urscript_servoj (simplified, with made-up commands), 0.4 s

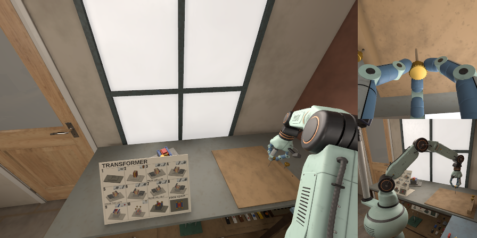R joints 42 39 76 3 62 -97, 443 -397 183, -1 0 -100, 60 80 0, 19, tips 0 -17 146, 16 9 146, -14 8 146. Torso joints 321. Base. Camera 57 199 734, 84 -11 -53, -13 -99 0
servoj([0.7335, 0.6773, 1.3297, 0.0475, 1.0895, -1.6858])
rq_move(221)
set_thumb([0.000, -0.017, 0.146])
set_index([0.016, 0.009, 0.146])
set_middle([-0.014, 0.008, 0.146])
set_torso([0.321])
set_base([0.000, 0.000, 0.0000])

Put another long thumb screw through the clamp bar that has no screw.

servoj([0.5591, 0.5860, 1.4752, 0.0298, 1.0422, -1.8684])
rq_move(248)
set_thumb([0.000, -0.001, 0.138])
set_index([-0.004, -0.003, 0.134])
set_middle([0.005, -0.004, 0.133])
